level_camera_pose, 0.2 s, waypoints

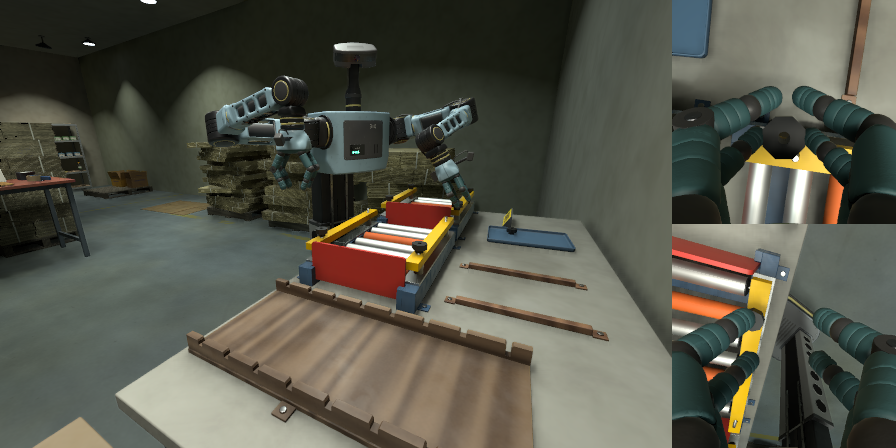R -107 119 786, 0 100 0, -96 0 26, 39, tips 19 -28 131, 19 28 131, -19 28 131, -19 -28 131. L 398 209 945, 46 86 -19, -38 0 -92, 6, tips 19 13 128, 19 -9 127, -19 -22 131, -19 22 131. Base. Camera 379, -1 28 96, 100 3 0
R473530446500600500404500526039t500500500i500500500m500500500r500500500 L599552486546586481462500408006t500500500i500500500m500500500r500500500 B500500500

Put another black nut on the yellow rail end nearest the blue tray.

Rr500499500 L591556486546587481462500408006m500515495r500485495
